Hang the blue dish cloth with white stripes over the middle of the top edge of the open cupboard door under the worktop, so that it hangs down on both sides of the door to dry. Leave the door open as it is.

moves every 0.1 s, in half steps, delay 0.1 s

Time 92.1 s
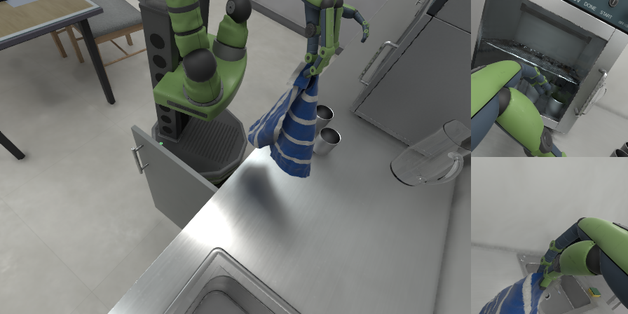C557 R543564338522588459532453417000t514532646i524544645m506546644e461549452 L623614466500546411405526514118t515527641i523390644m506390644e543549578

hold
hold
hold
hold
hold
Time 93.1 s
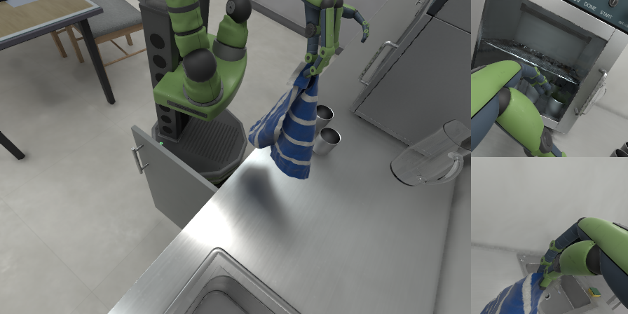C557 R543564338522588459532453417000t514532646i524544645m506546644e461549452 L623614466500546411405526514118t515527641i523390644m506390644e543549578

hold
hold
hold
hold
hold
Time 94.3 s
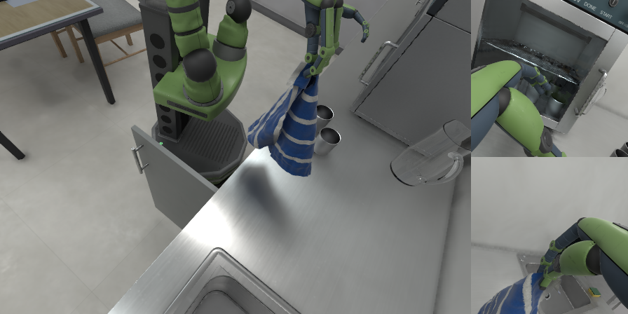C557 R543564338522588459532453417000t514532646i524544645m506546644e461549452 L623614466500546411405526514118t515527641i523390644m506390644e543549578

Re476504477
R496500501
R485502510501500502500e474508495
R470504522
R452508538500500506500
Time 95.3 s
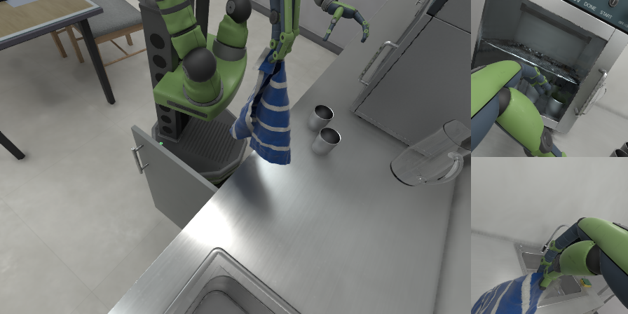C557 R525567352516590458533456417000t514532646i524544645m506546644e445558463 L623614466500546411405526514118t515527641i523390644m506390644e543549578

R404540569506502510500t502514499e420566544
R408552561509502512500t502516499i496489495m500494497e419568529
R415568552512502510500t502518498i496488494e430564525
R424582542517502511500t502521498i495487494m499493497e445558523
R434596530521500509500i495487493m499493496
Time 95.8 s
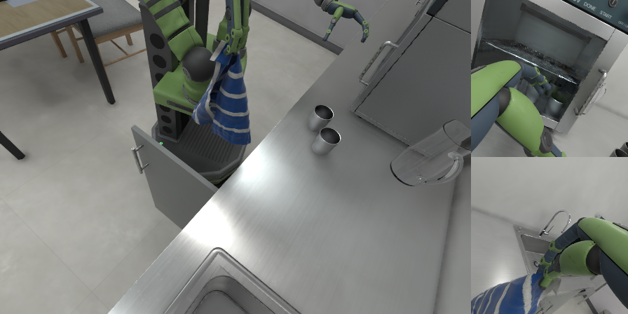C557 R506579365509593464535463414000t514532646i524543645m507546644e430572471 L623614466500546411405526514118t515527641i523390644m506390644e543549577

R445606519523500508500t502522498m499492496
R458614508524500508500
R466618500524500508500
R472620494526500507500t503519498i495489494m500493496e499500503
R472620489526500505500t503517499i496490495m500494497
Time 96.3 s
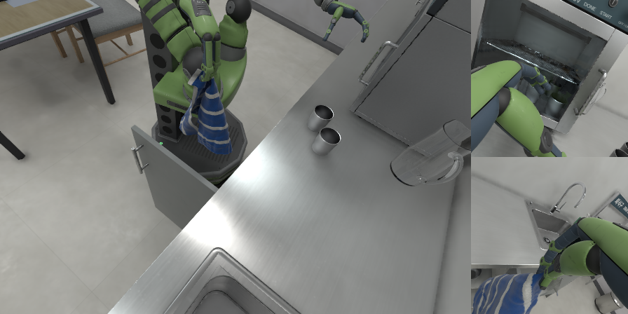C557 R496603367504598480537480409000t513532646i524543645m506546644e424578472 L623614466500546411405526514118t515527641i523390644m506390644e543549578

R469616482521500505500t503515499
R462610474514500503500t503512499i497491496m499495497
R451594457503500501500t502510499i497493496
R442576443491500499500t502513499i497491496
R436550428480500499500t503515499i497490495m500494497
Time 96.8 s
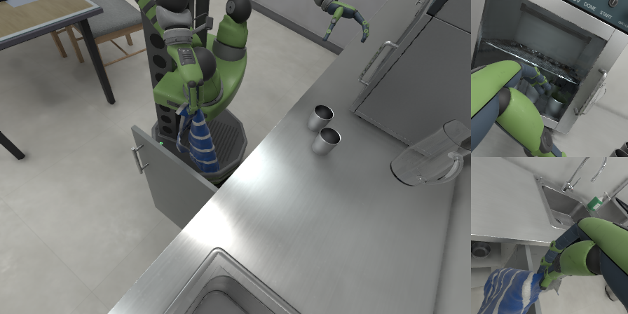C557 R487625361502599488537488408000t513532646i524543645m506546644e423578470 L623614466500546411405526514118t515527641i523390644m506390644e543549578

R431530421471500498500t503517499i496489495
R432520417466500496500t503519498i495488494m500493496
R432520417466500496500t503521498i495487493m500492496e482516492
R433526416470500494500
R435534420476500492500
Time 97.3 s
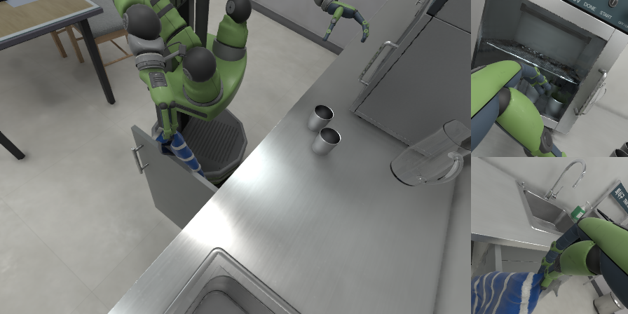C557 R473631343505595468537468412000t512532646i522543645m506546644e419581468 L623614466500546411405526514118t515527641i523390644m506390644e543549578

R438546423482500492500
R442556426488498490500
R448566432494498490500
R453576439498498490500t503518498i497488494m499493497
R458582447501498491500t504520498i497487493m499493496
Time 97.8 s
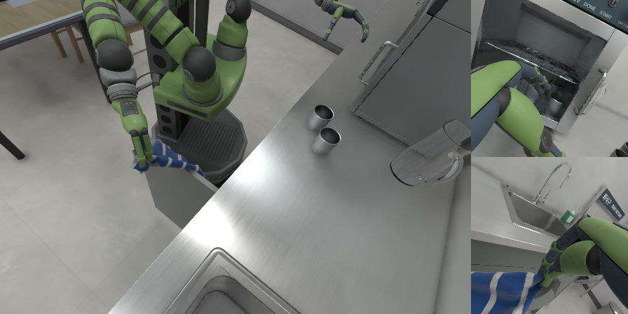C557 R462643327513591461535459416000t512532646i522543645m506546644e412585457 L623614466500546411405526514118t515527641i523390644m506390644e543549577

R466588457503498490500t504518498i497488494
R475592469503498490500t503512499i498492496m500495498
R483596479505498490500t503510500i498493497m500496498
R491596488505498492500
R497594497503498492500
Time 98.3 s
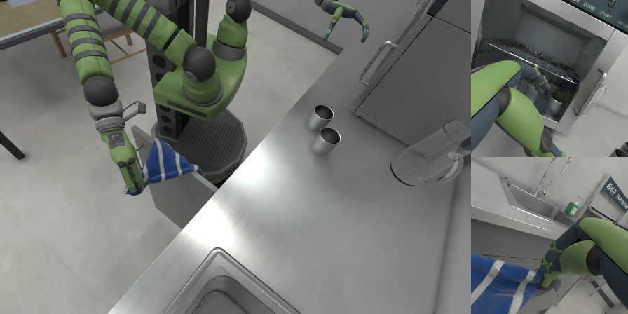C557 R457663321521591464533458415000t513532646i523543645m506546644e404593446 L623614466500546411405526514118t515527641i523390644m506390644e543549578

R501590504504500494500
R505584509504500494500
R506568510
R505550509503500497500e507488467
R502528506e504492481
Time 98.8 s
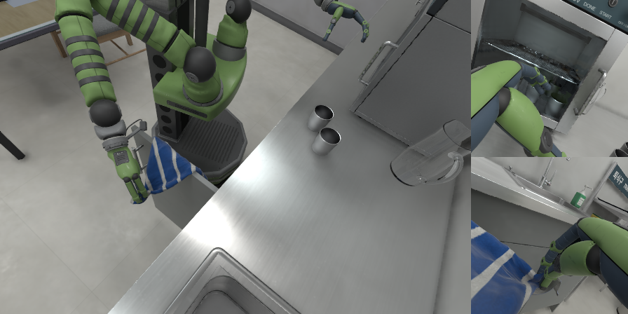C557 R458679322524591466532459414000t513532646i523543645m506546644e406590437 L623614466500546411405526514118t515527641i523390644m506390644e543549578

Re501500491
Re501498497
Re502498499
Re500500500
Re500500500
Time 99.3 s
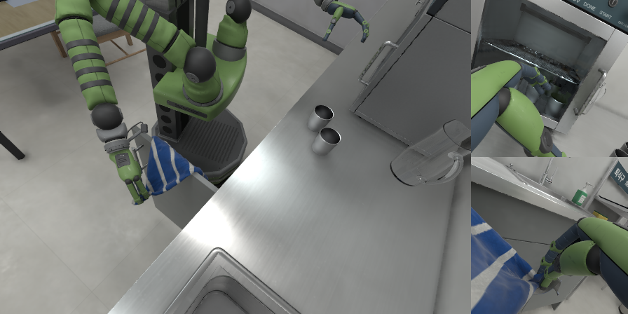C557 R458681322525591466532460414000t513532646i523543645m506546644e406590436 L623614466500546411405526514118t515527641i523390644m506390644e543549578

Re500500500
Re500500500
Re500500500
hold
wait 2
Rt502506500i499497498m500499499
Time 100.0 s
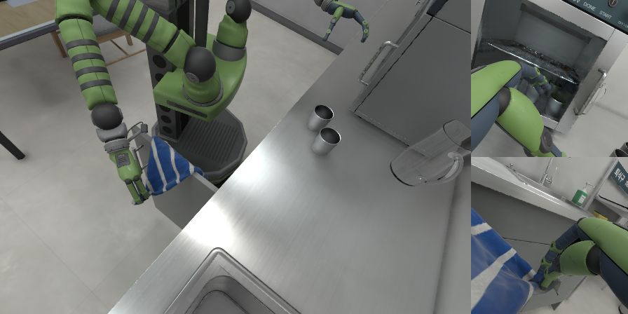C557 R458681322525591466532460414000t513532646i523543645m506546644e406590436 L623614466500546411405526514118t515527641i523390644m506390644e543549578

Rt502494501i500510500m500510500
Rt502482501i501521500m500520500
Rt501479500i500522500m500516499
Ri499517499m500514499
Rt500494499
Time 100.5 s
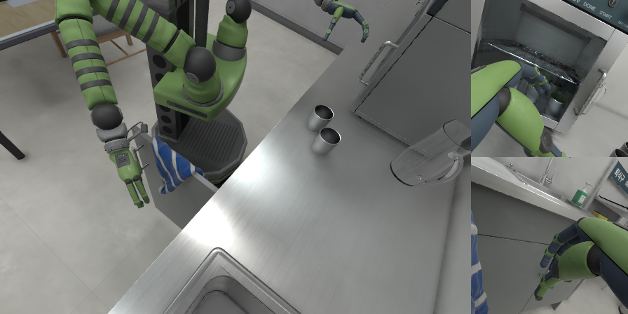C557 R458681322525591466532460414040t515512647i523567644m506566643e406590436 L623614466500546411405526514118t515527641i523390644m506390644e543549578

hold
Ri500501500
hold
hold
hold
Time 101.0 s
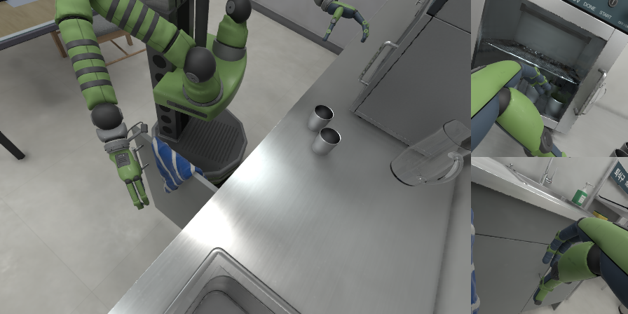C557 R458681322525591466532460414045t515511646i523571644m506571643e406590436 L623614466500546411405526514118t515527641i523390644m506390644e543549578

hold
hold
hold
R494482490t500497500i500503500m500503501
R484462476t500491499i500509500m500509500
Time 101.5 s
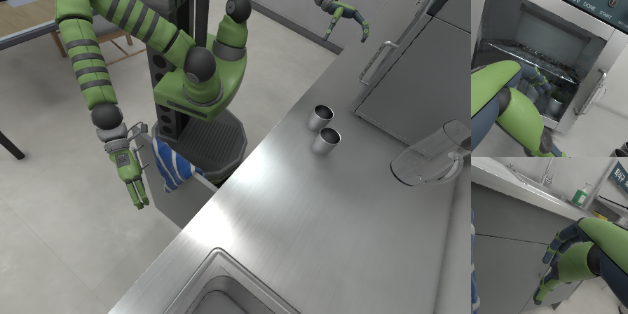C557 R458681322525591466532460414047t515510646i523572644m506571644e405590437 L623614466500546411405526514118t515527641i523390644m506390644e543549578

R473434463t500486498i500514500m500514500
R467414459t501484497i500516500m500516500
R468396461t500484499i500516500m500516500
R475384469t500483499i500516500m500517500
R482380477t500486499i500517500m500517500
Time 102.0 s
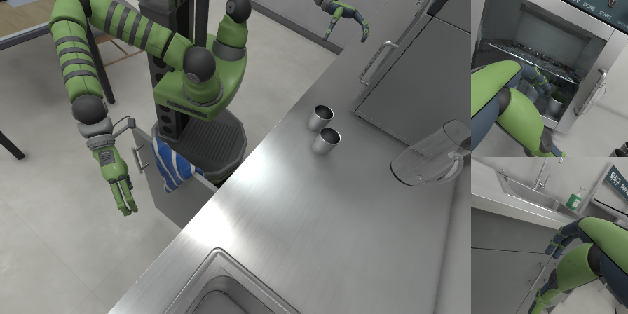C557 R452663314525591467532460414095t515487645i523596644m506596644e397608442 L623614466500546411405526514118t515527641i523390644m506390644e543549578

R489384483t500484496i500514500m500514500e498506494
R493402488t500490497e500500494
R496426491e500500494
R498456494e501496497
R499480498e500498500
